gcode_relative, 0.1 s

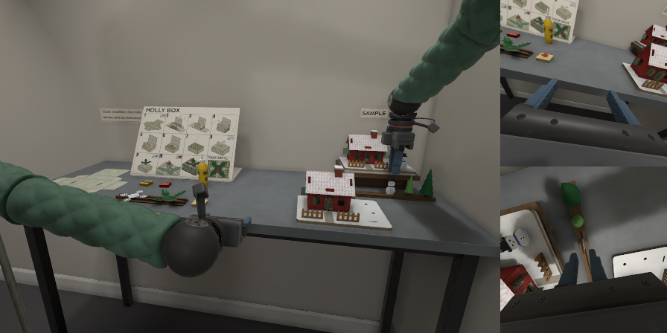R 841 -699 98, 0 0 -100, -100 -2 0, 22. L 517 -248 38, 97 1 -26, 1 -100 0, 92. Base. Camera -32 -415 334, 94 19 -28, 20 -98 0

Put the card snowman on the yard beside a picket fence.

T1 G91 G1 X0.2 Y-0.2 Z-4.3
